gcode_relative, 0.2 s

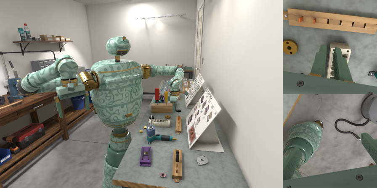R 328 -413 325, 0 1 -100, 0 -100 -1, 110. L 323 295 119, 0 -2 -100, 52 -85 1, 14. Base. Camera 1080 -610 613, -75 59 -29, 63 78 -4

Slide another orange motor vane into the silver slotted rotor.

T2 G91 G1 X-1.7 Y32.8 Z-20.3 A0.3 B-0.1 C3.8 S14.0
